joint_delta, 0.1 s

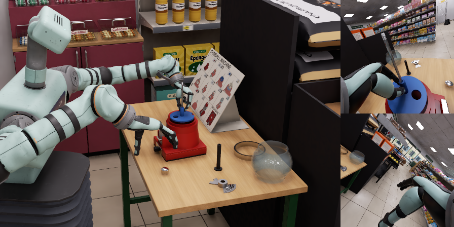R joints 47 105 -8 121 115 -73 58, 469 -306 411, 19 12 -97, 96 16 21, 81, tips 13 -10 103, 18 89 104, 3 90 105. L joints 24 70 2 78 133 -86 6, 505 443 185, -10 -46 -88, -93 35 -7, 1, tips 13 -29 104, 13 -49 104, 6 -37 53. Torso joints 206. Base. Camera 590 -1439 1037, -7 90 -42, 100 7 0

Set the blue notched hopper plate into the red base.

R499500500500500501499500t500500500i500500500m500500500 L500498499501496503498499t502492497i501507497m500500500 B500500500
